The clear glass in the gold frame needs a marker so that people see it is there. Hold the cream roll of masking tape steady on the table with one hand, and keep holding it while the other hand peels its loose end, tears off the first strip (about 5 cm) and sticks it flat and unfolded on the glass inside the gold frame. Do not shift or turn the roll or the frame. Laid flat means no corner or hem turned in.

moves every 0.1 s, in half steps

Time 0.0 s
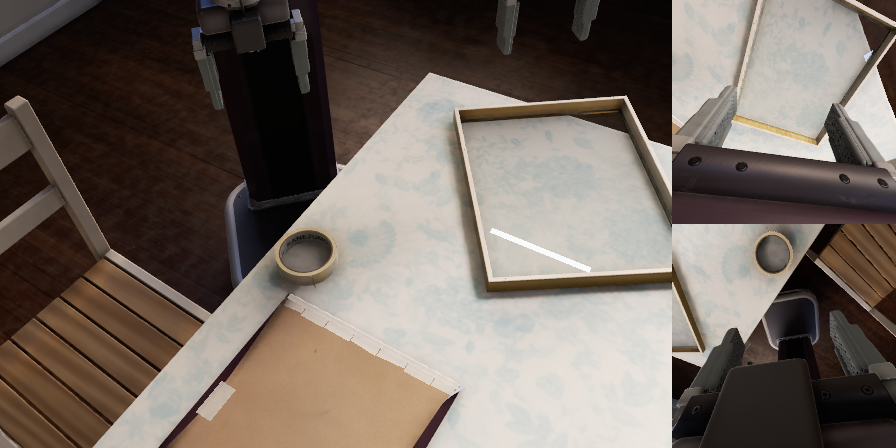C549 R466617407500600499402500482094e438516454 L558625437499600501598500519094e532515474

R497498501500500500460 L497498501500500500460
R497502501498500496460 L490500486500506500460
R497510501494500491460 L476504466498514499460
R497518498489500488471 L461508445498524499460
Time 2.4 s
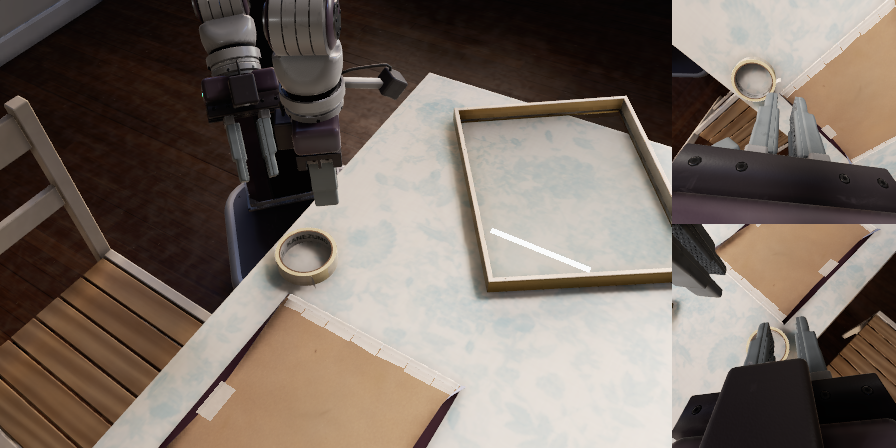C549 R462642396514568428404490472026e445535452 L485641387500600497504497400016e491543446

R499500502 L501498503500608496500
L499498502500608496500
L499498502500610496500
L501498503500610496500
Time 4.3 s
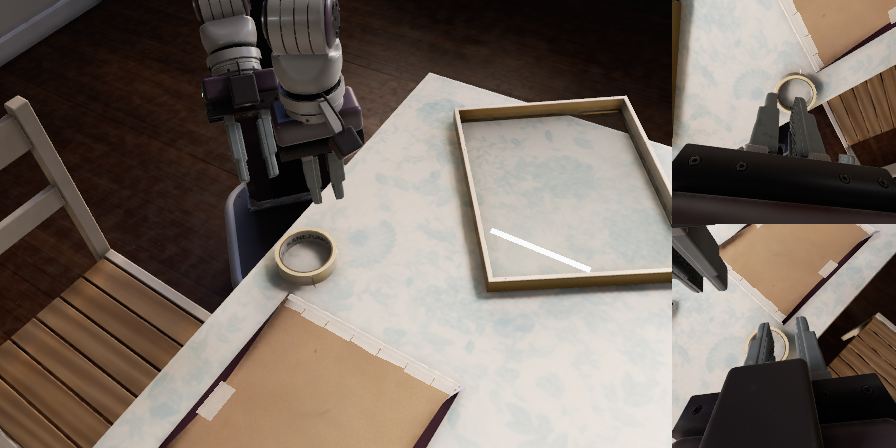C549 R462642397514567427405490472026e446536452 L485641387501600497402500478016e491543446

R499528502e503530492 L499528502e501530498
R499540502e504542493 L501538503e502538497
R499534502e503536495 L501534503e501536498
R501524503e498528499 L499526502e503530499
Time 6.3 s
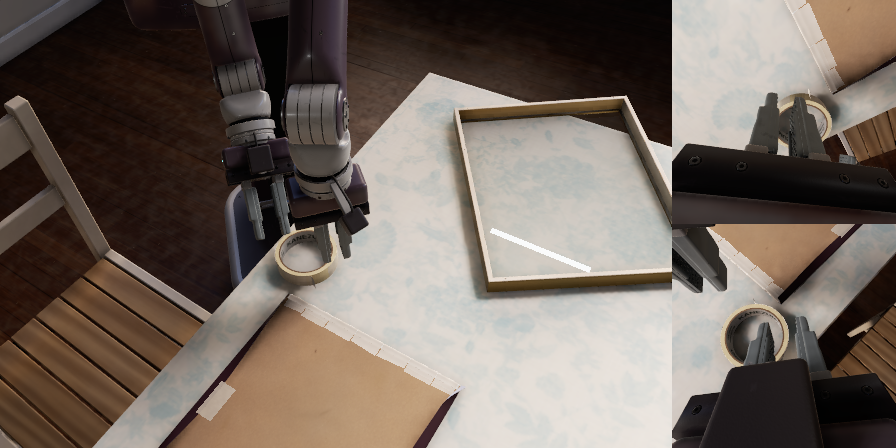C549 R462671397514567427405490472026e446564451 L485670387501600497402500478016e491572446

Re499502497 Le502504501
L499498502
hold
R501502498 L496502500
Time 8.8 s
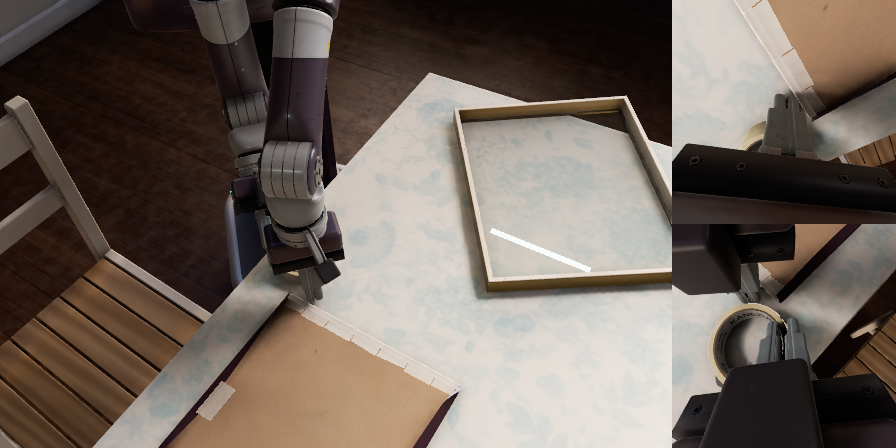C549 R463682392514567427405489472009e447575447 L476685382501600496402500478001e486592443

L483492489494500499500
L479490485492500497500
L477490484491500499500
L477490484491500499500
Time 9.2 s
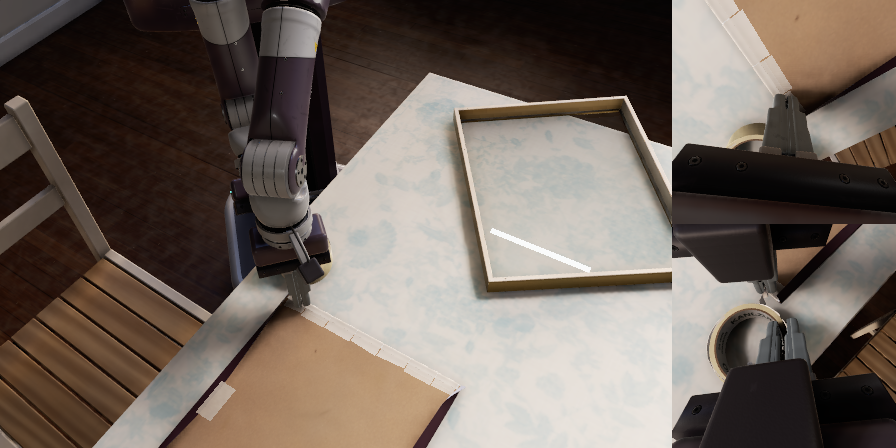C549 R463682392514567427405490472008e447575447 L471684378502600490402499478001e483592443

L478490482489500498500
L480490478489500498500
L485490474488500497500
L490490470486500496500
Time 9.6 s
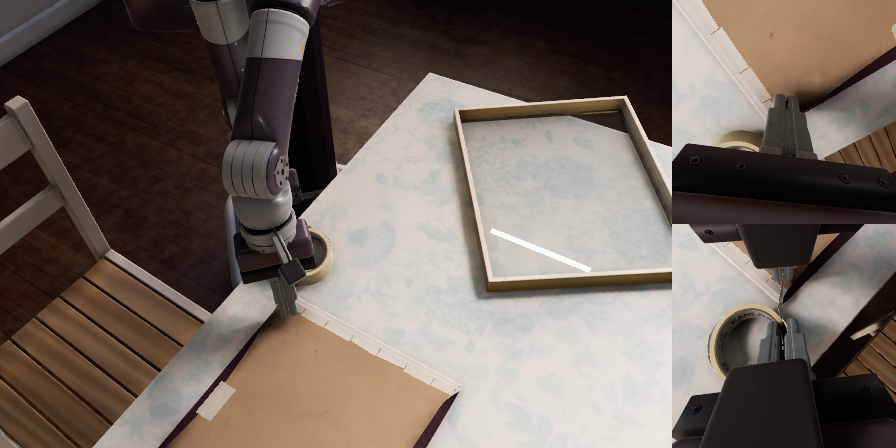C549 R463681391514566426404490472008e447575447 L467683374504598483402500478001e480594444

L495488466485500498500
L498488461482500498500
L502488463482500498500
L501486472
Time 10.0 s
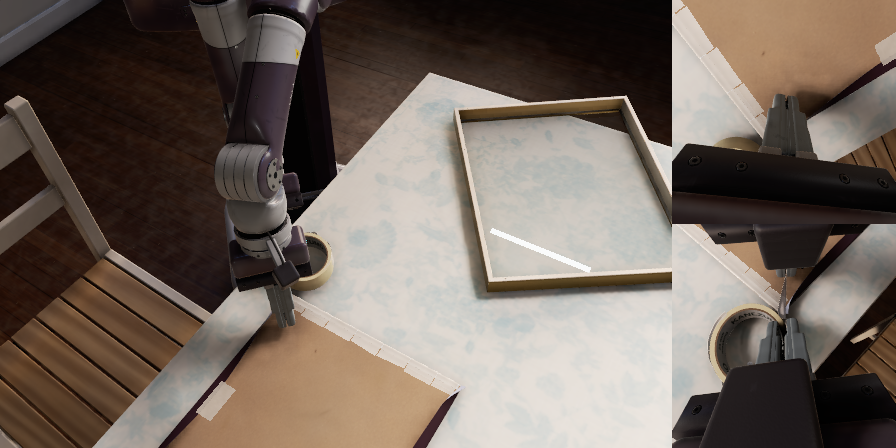C549 R464681389514564425404489474008e447576446 L467682369506597477402501478001e479597444

hold
hold
hold
L503498488491498499500
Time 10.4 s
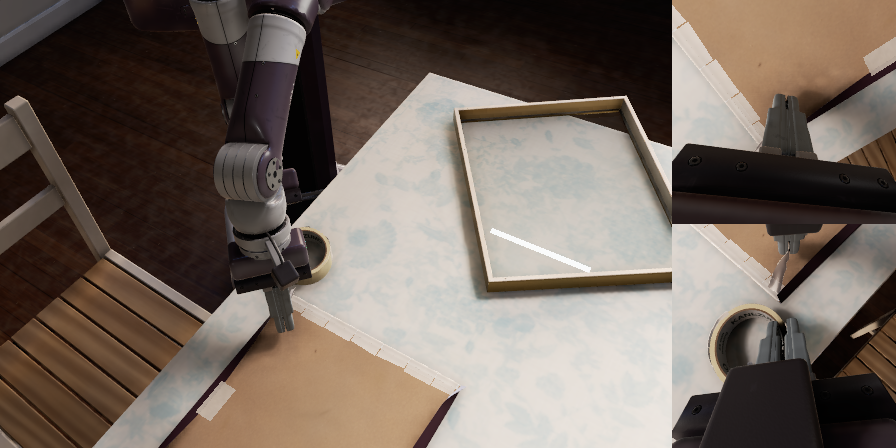C549 R463682392514567427405490472008e447575447 L467681366506596473402500478001e480598444

L502496478488498497500
L502498485492500497500
hold
hold
hold
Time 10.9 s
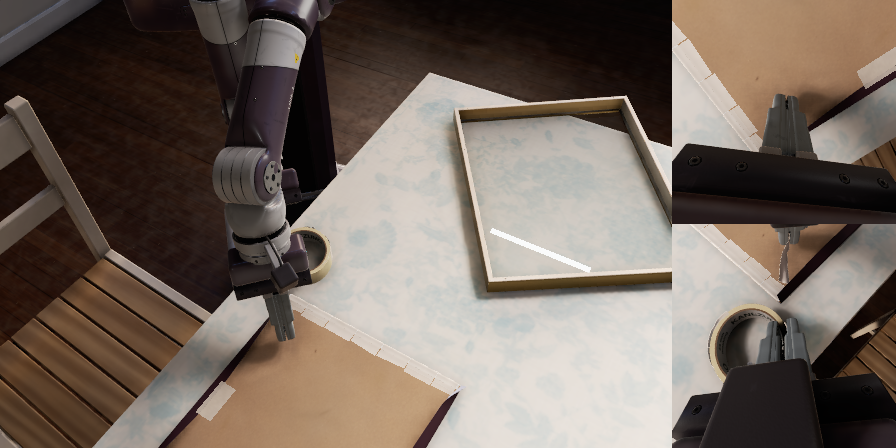C549 R463682392514567427405490472008e447575447 L468681363507595468402500478001e479600444

L517484496494498499500
L537470490489496495500
L562460487484496492500
L583458483482498491500
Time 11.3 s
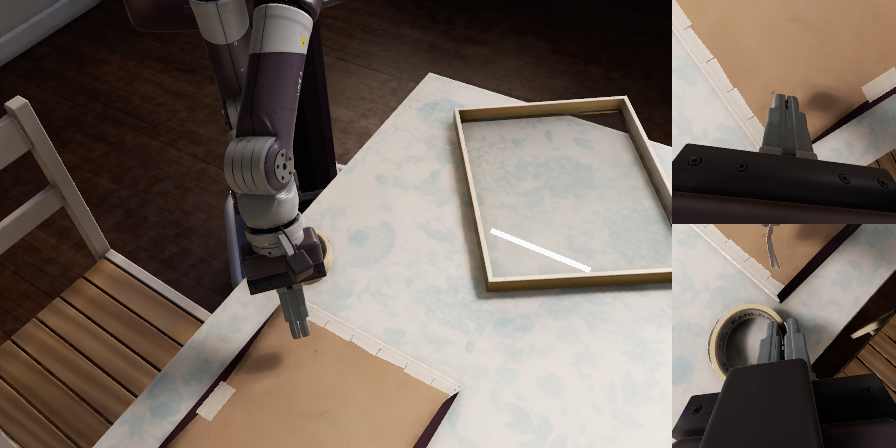C549 R463682392514567427405490472008e447575447 L475676361511592461403501476001e482591444

L594460485481498493500
L596468489482500496500
L596472496483502497500
L598476502486502496500
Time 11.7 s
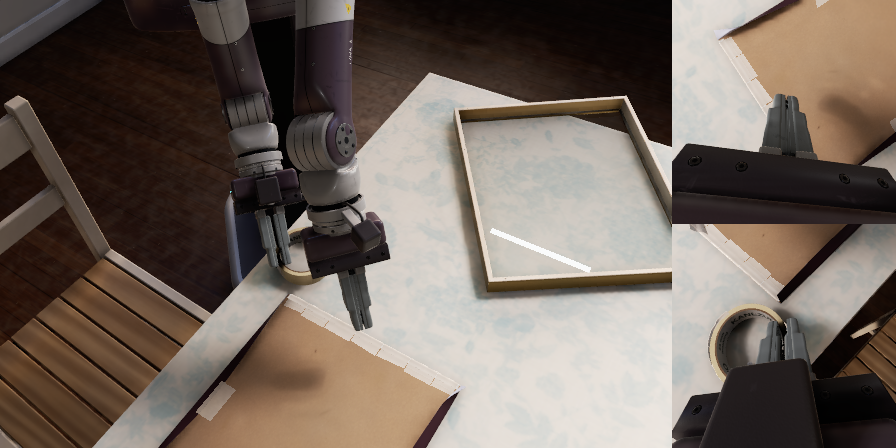C549 R463682392514567427405490472008e447575447 L496669358514585449403501476001e493580445

L598478509485504498500
L595482517487506499500
L593486525487508502500
L592488534489508503500
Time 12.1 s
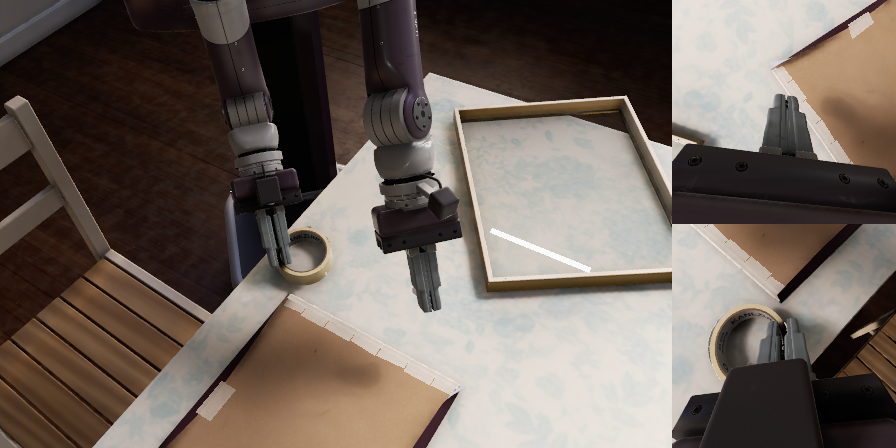C549 R463682392514567427405490472008e447575447 L517665361511579440402499481001e506574448

L586492544491508506500
L579496554492510509500
L571500563491512511500
L564500571492512514500
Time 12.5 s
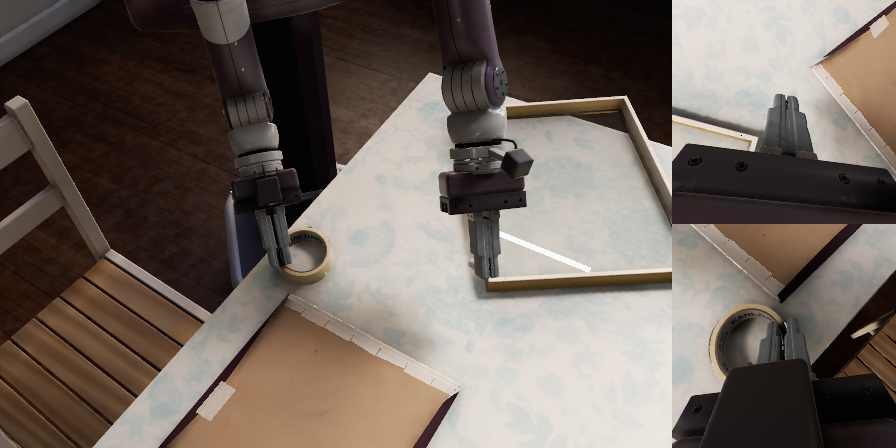C549 R463682392514567427405490472008e447575447 L535665372501575434401492489001e521567452

L555502579495512516500
L546504585496512518500
L538508587493510522500
L532512586493510522500
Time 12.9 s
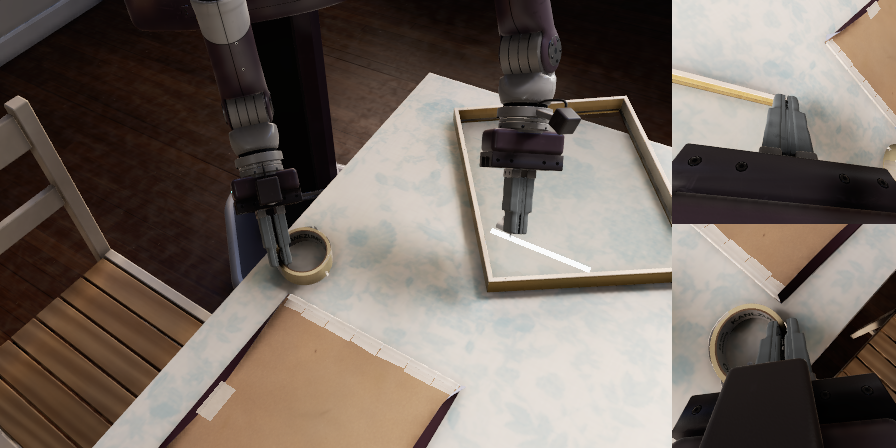C549 R463682392514567427405489472008e447575447 L546666390486571431403478497001e536564460

L524518567495508516500
L519524545498504511500
L515530521500502504500
L513534506
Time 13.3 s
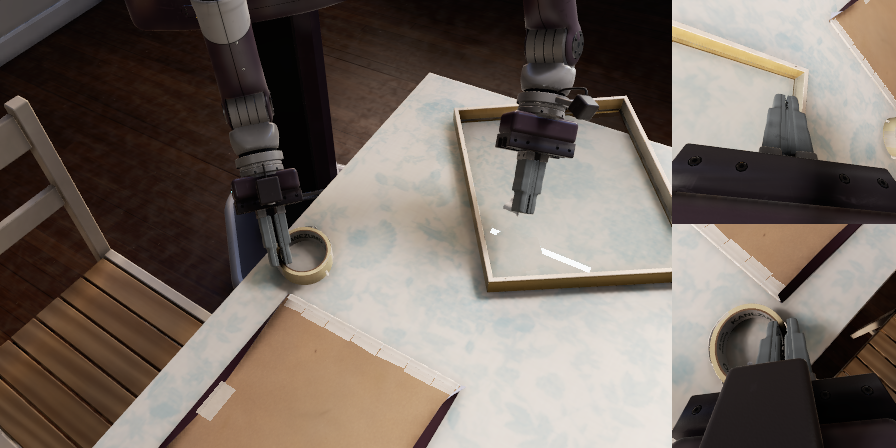C549 R463682392514567427405489472008e447575447 L550671401477567430405469502001e545569465

L514534500499500497500
L516532501500500493500
L518530502501500484500
L518528502500500477500
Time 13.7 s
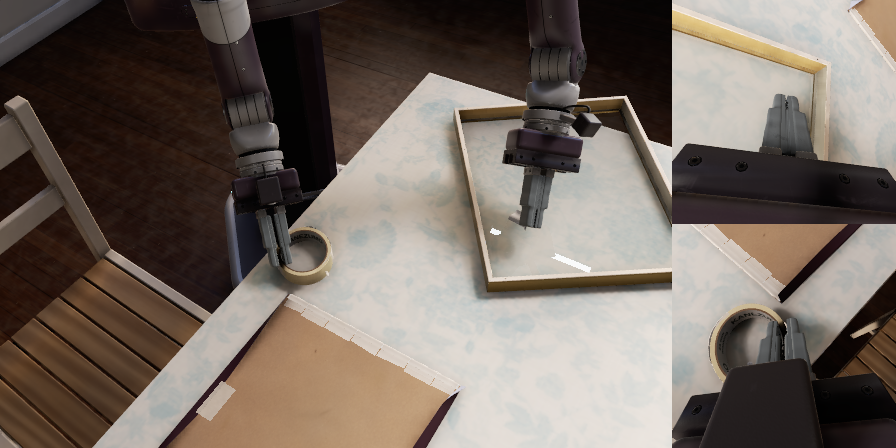C549 R463682392514567427405489472008e447575447 L554678400480568430403475502001e547576464

L513520501499500478500
L506512501500500486500
L502504501
hold
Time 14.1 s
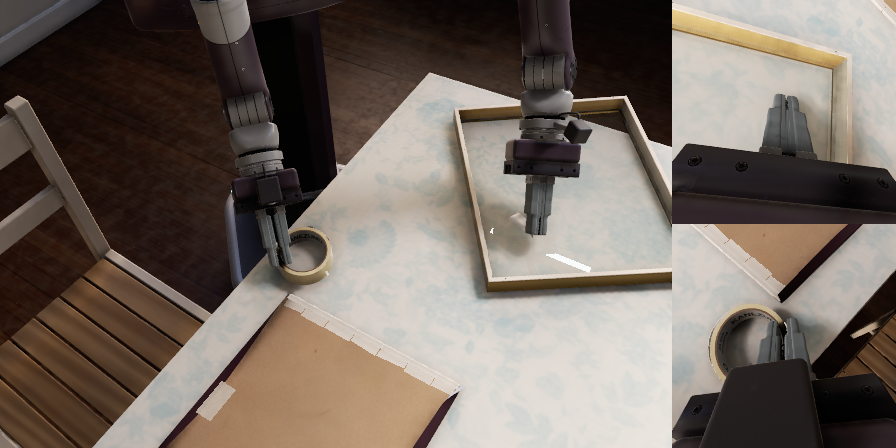C549 R463682392514567427405490472008e447575447 L557682400488570430401485503001e546578463

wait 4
L496496500
hold
hold
hold
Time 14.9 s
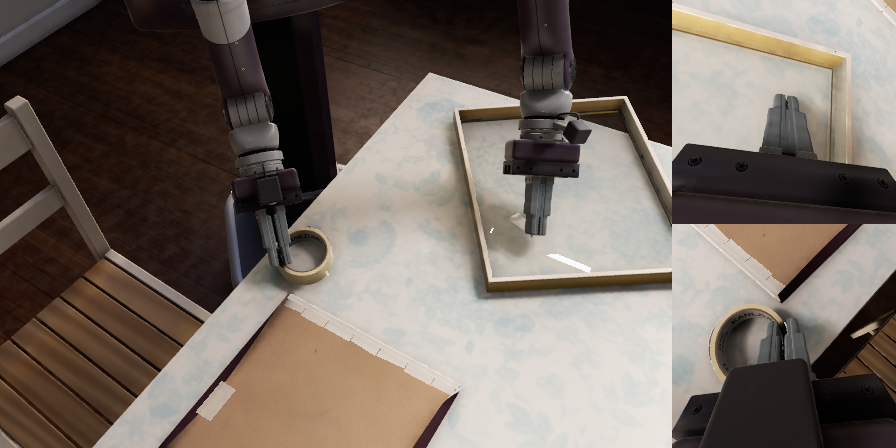C549 R463682392514567427405489472008e447575447 L556682400488570430401485503001e546578463

L498498499498500499521
hold
hold
hold
hold
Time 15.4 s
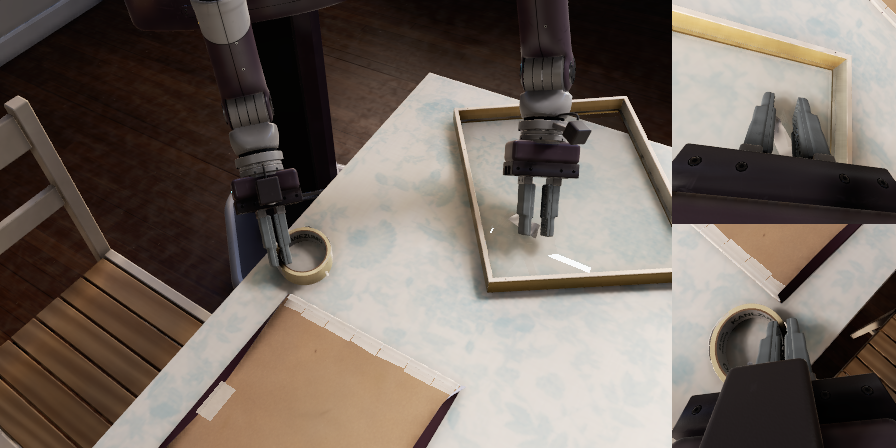C549 R463682392514567427405490472008e447575447 L556682400488570429401486503022e546578463

L501498498
L508496491
L514492485499500497500
L519488481500500493500
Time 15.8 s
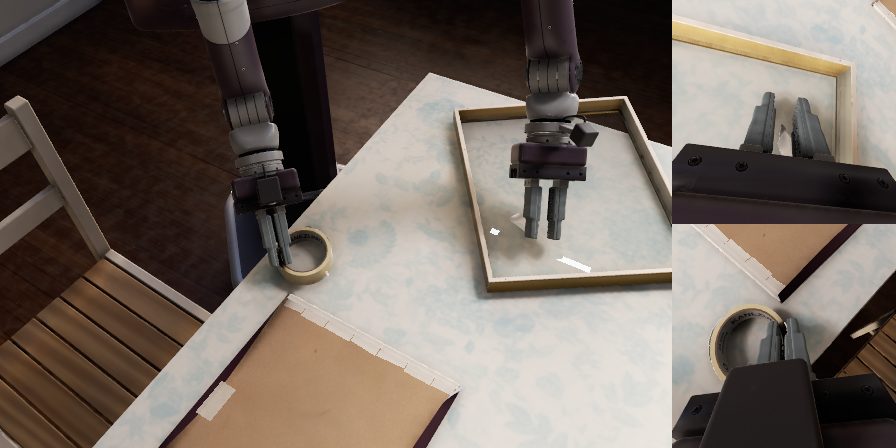C549 R463682392514567427405489472008e447575447 L559681397489570429401487503022e546578463

L514478485501500491500
L503462495501498491500
L487458518499498490500
L472464546499500490500
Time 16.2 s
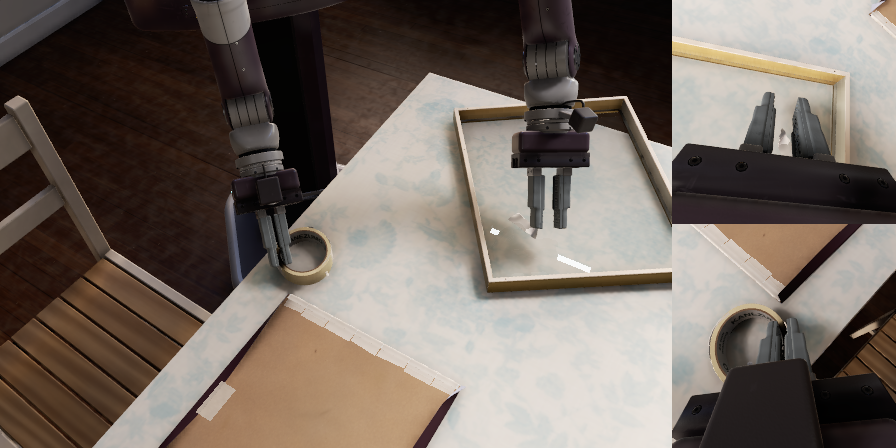C549 R463682392514567427405489472008e447575447 L558674399494571429400494502022e544572463

L468478551499500490500
L471496539501500491500
L479504522501502494500
hold
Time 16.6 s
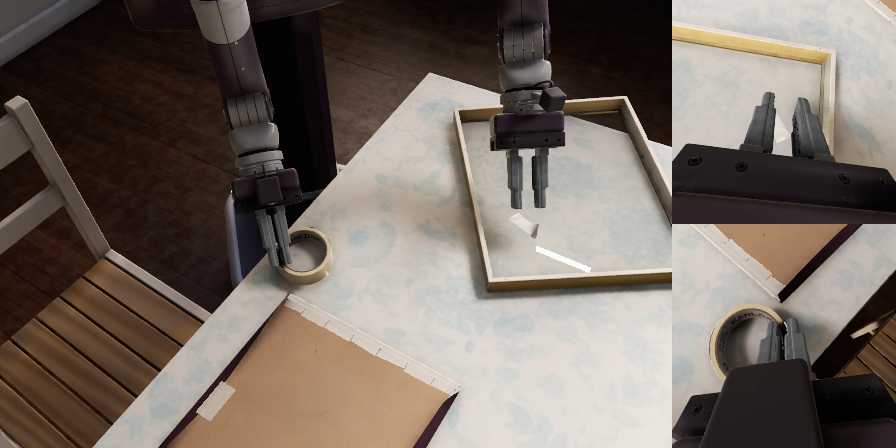C549 R463682392514567427405489472008e447575447 L554673406498571430400500503022e540567466

hold
L497498501
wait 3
L501512498498500499478
L505528496
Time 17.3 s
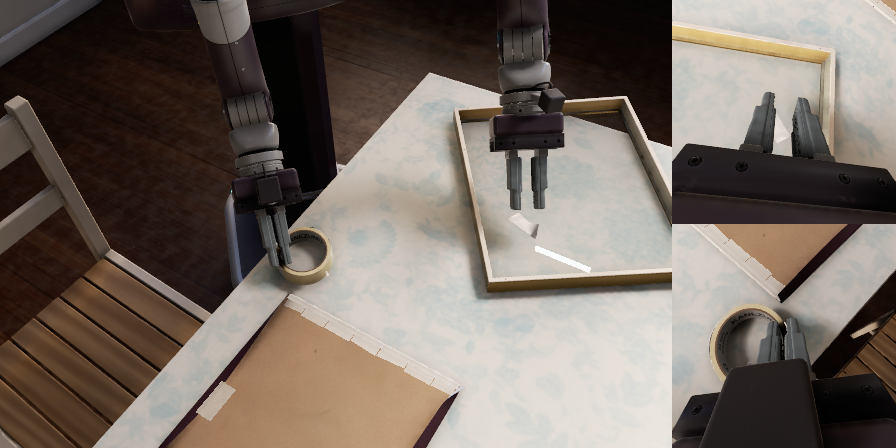C549 R463682392514567427405489472008e447575447 L554675405498571429400500503022e541568466

L506536499
L503532502
L501526503500498500500
L499518502
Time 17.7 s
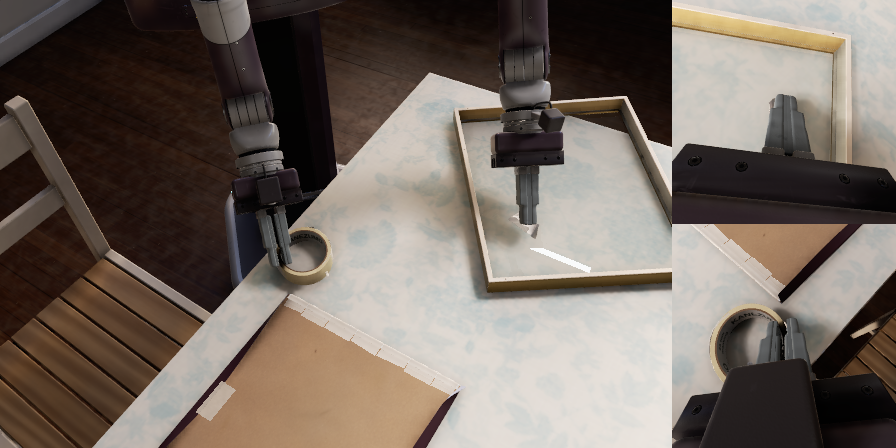C549 R463682392514567427405489472008e447575447 L555682405498571429400500502000e542575464

L499508502
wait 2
L498500503
hold
L498496503
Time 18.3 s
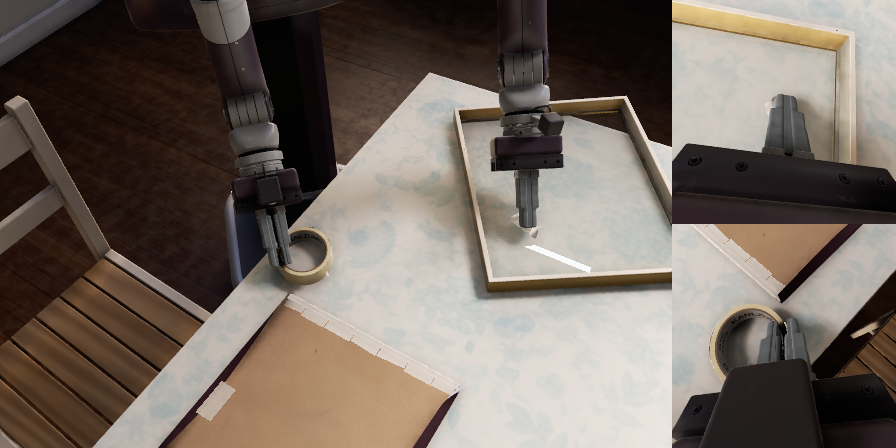C549 R463682392514567427405490472008e447575447 L555683405498570429400500502000e543577464

L501492498
L506492490
L508498486
L505508492
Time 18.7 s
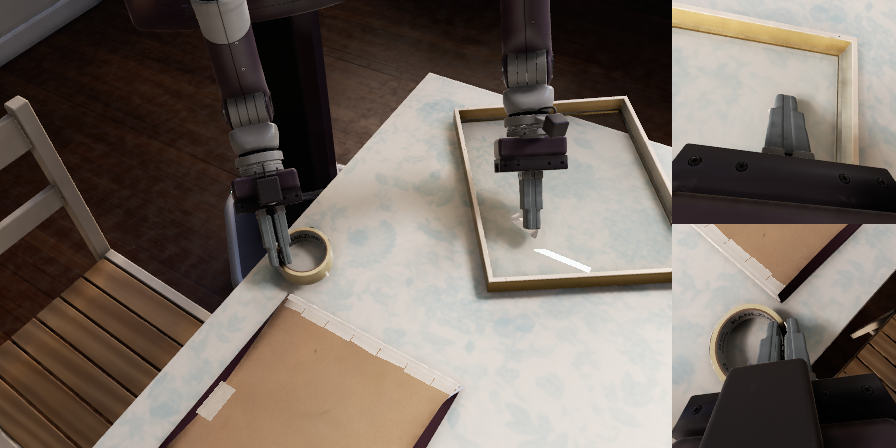C549 R463682392514567427405489472008e447575447 L556683403498571429400500502000e543577464

L500508500
L498498503
L500492500
L505492492
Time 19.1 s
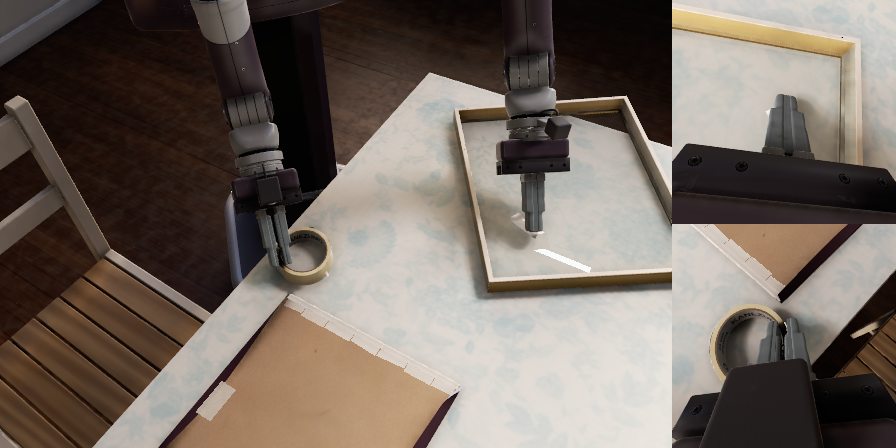C549 R463682392514567427405489472008e447575447 L557683403498571429400500502000e543577464

L509498489
L504506493
L501506498
L497498501
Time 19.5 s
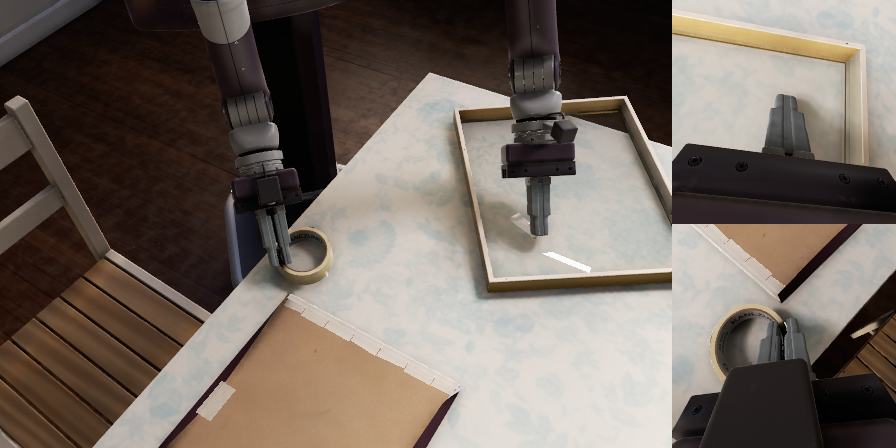C549 R463682392514567427405489472008e447575447 L558683401498571429400500502000e543578463

L491492511
L473492533
L466498543
L476508527
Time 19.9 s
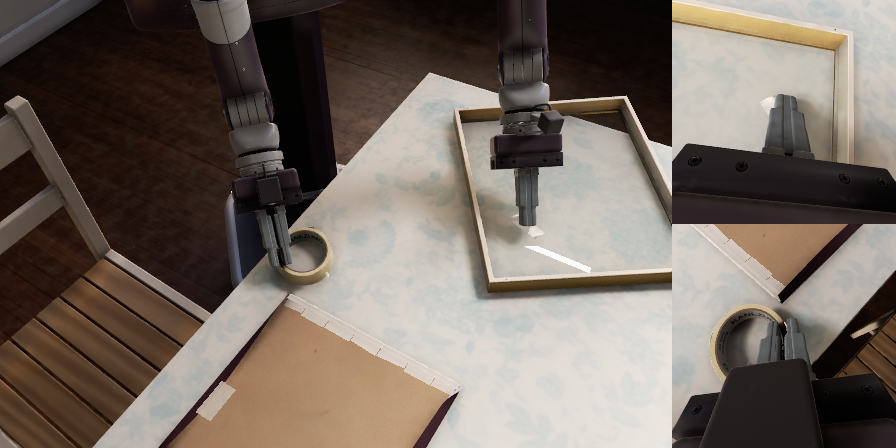C549 R463682392514567427405489472008e447575447 L554683407498571429400500502000e542576465

L492508509
L497498501
L495492504
L491492511
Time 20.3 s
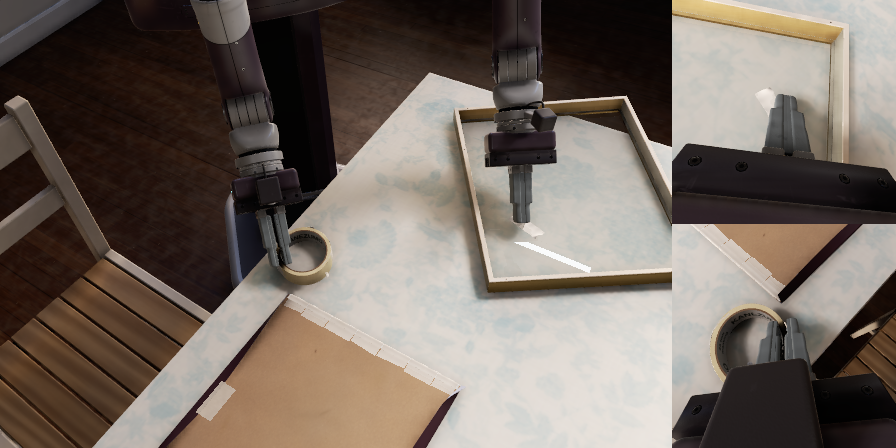C549 R463682392514567427405489472008e447575447 L553683408498571429400500502000e542575465

L489498514
L492508509
L496508502
L497498501
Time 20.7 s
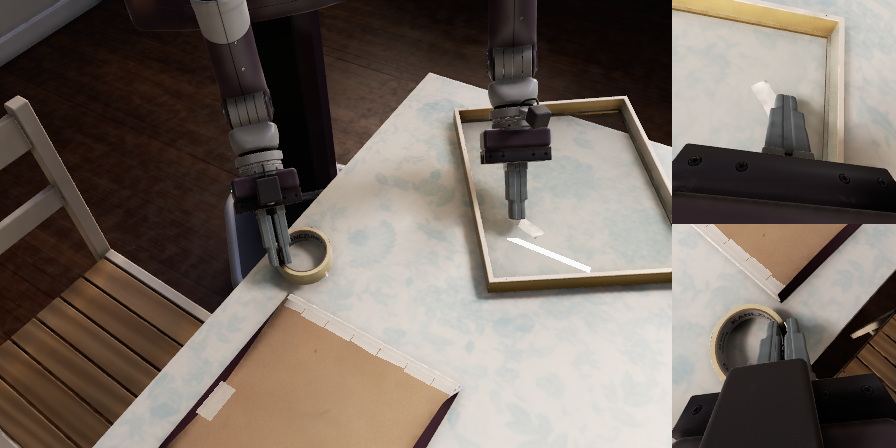C549 R463682392514567427405490472008e447575447 L552683409498570429400500502000e542576465

L497492501
hold
hold
hold
hold
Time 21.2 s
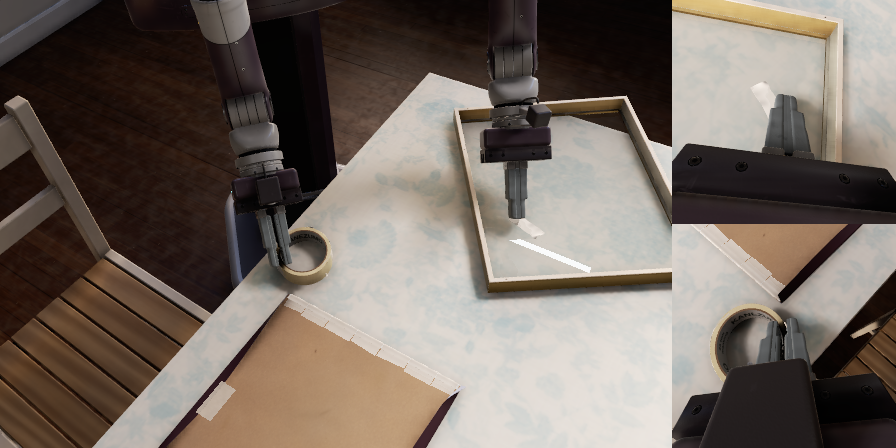C549 R463682392514567427405490472008e447575447 L552683409498571429400500502000e541575466

L505480508500500500540
L510464514500500500540
L512450522500500500540
L514444527500500500524
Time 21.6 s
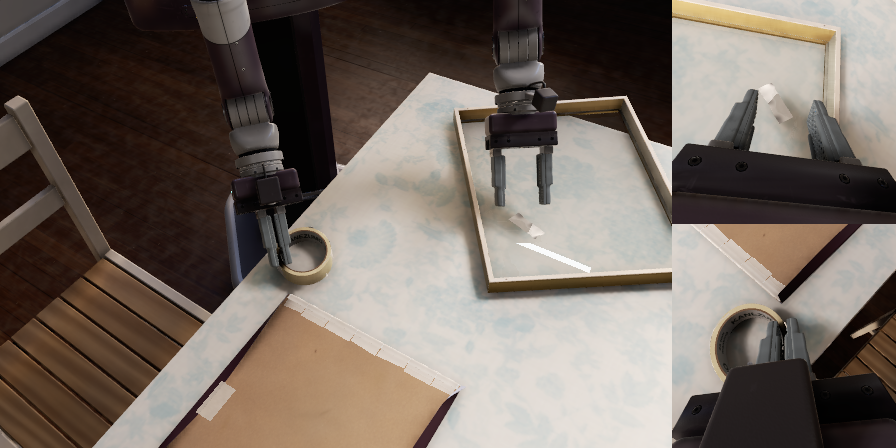C549 R463682392514567427405489472008e447575447 L554676412498571429400500502055e542569469

L509452527
L502466523
L499482513
hold
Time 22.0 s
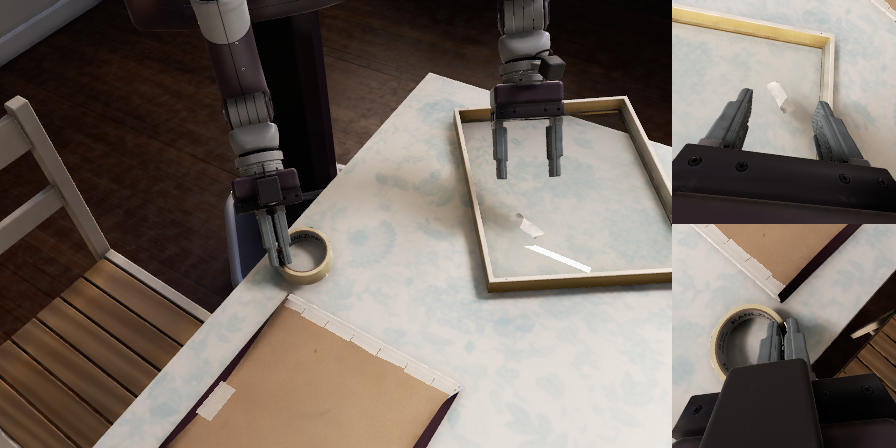C549 R463682392514567427405490472008e447575447 L555669416498571429400500502064e542561473

hold
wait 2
L498498503
hold
hold
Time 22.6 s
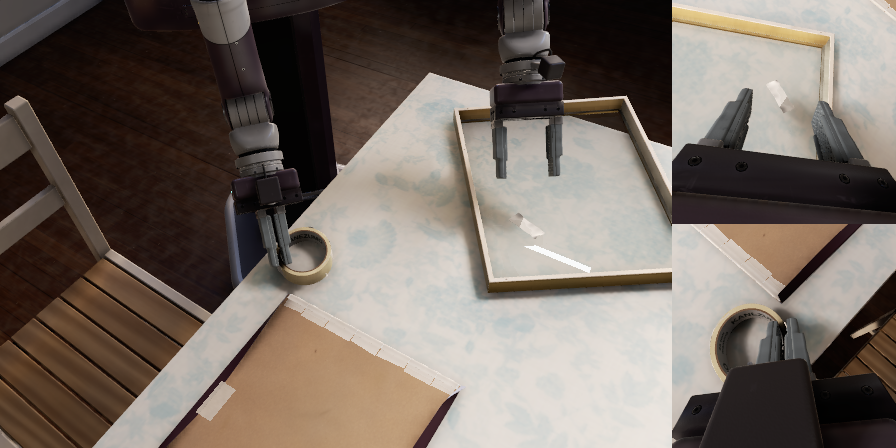C549 R463682392514567427405490472008e447575447 L555669417498571429400499502064e542561473

hold
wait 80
L491516485500500500460
L484536469500500500460
L488548469498500499460
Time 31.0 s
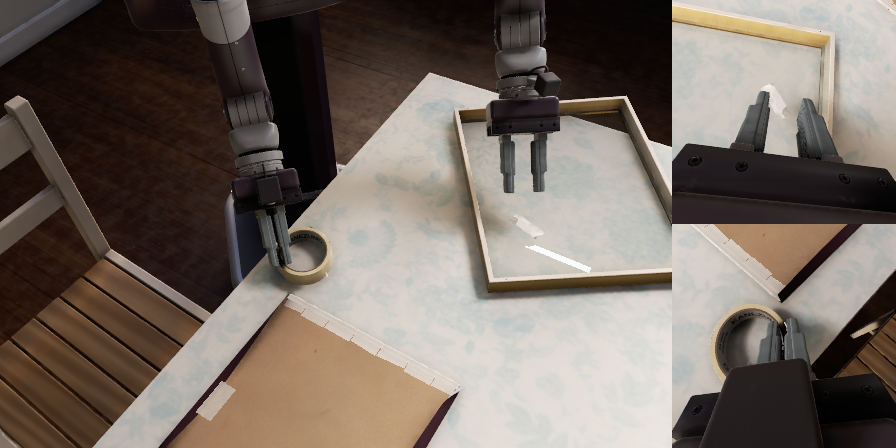C549 R463682392514567427405490472008e447575447 L553674412498571429400499502022e542566470

L495548481498500499468
L499538490
L499528494
L497522498
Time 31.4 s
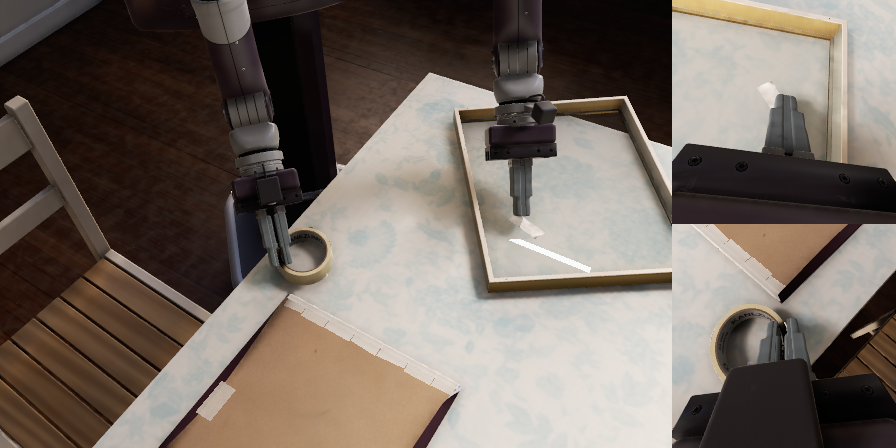C549 R463682392514567427405490472008e447575447 L553683410498570429400499502000e542575467

L497516501
L499500502
L498494503
L493492507
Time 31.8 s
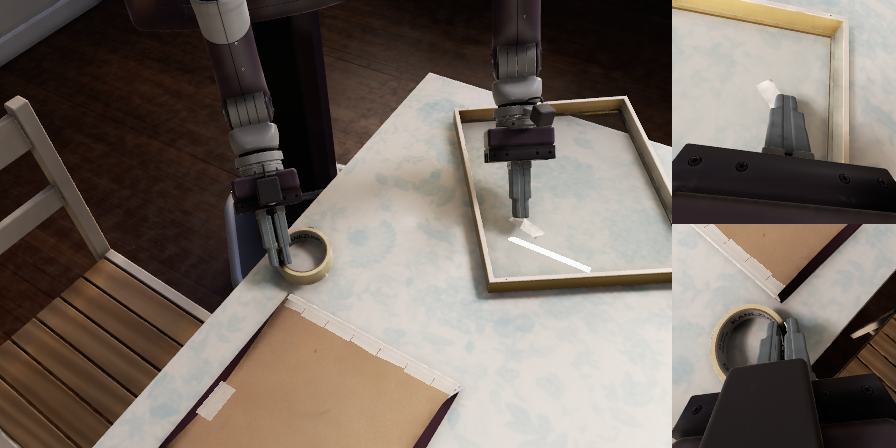C549 R463682392514567427405490472008e447575447 L553683410498570429400500502000e542576466

L491494511
L492504509
L495510504
L497500501
